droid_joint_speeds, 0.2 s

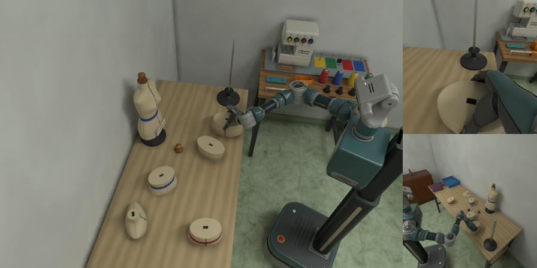R joints 75 21 -87 88 29 -100 154, 661 -50 887, 56 14 -82, 23 -97 -1, 96, tips 3 -12 121, 21 105 122, 2 110 122, -15 110 118, -29 119 90. Torso joints 648. Base. Camera 187 955 2113, 34 -53 -78, -84 -54 0

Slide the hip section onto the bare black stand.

[0.26, 0.48, 0.12, 0.71, 0.18, 0.07, -0.42, 0.06, 0.000, 0.000, 0.000, 0.000, 0.000, 0.000, 0.000, 0.000, 0.000, 0.000, 0.000, 0.000, 0.000, 0.000, 0.000, -0.002, 0.000, 0.000, 0.00]
